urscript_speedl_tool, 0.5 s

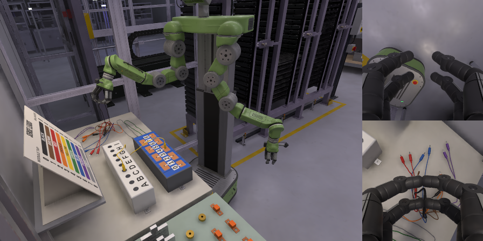R -511 495 1143, -40 83 -38, -89 -26 37, 0, tips 18 -5 131, 18 5 132, -18 9 131, -18 -5 132. L 512 919 1067, 0 100 0, -21 0 -98, 26, tips 18 21 147, 18 -21 147, -18 -21 147, -18 21 147. Base. Camera 1586, -3 49 87, 100 6 0

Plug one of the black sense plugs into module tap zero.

speedl(in_tool([0.080, 0.089, -0.173, -0.45, 0.30, -0.08]), a=5) # right
rq_move(255) # right
set_thumb([0.000, 0.000, 0.000]) # right
set_index([0.000, 0.000, 0.000]) # right
set_middle([0.000, 0.000, 0.000]) # right
set_ring([0.000, 0.000, 0.000]) # right
speedl(in_tool([0.000, 0.000, 0.000, 0.00, 0.00, 0.00]), a=5) # left
rq_move(203) # left
set_thumb([0.000, 0.000, 0.000]) # left
set_index([0.000, 0.000, 0.000]) # left
set_middle([0.000, 0.000, 0.000]) # left
set_ring([0.000, 0.000, 0.000]) # left
set_base([0.000, 0.000, 0.000])
